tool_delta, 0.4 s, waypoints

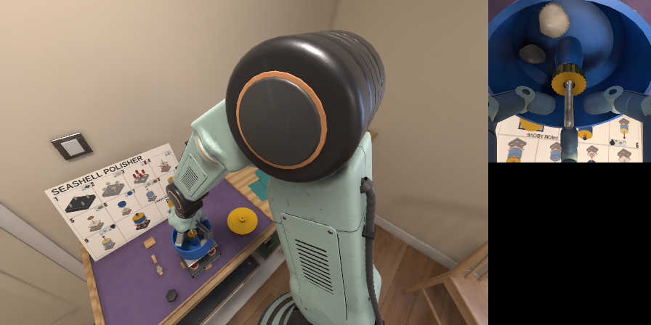R -201 561 332, -28 94 18, -87 -17 -46, 31, tips 0 -24 133, 21 11 132, -20 11 132. Base. Camera 1571, 0 64 77, 100 0 0

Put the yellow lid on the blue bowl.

R500500500500500500508t500497500i504502500m496502500
